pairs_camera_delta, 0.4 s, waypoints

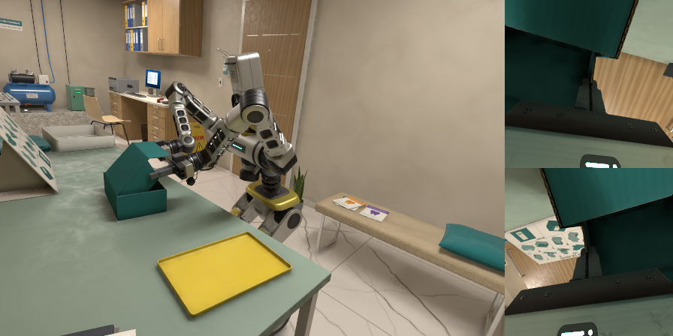R -446 -40 1070, -84 29 -47, 54 28 -79, 2. L -326 24 911, -80 30 -52, 60 34 -73, 2. Base. Camera 476, 10 -94 -31

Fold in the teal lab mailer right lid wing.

R: position x=+8 y=-3 z=+5 rotation rx=+0.2 ry=+0.0 rz=-0.1 grip=+23 | L: position x=+0 y=+1 z=-1 rotation rx=+0.1 ry=-0.1 rz=-0.3 grip=-2
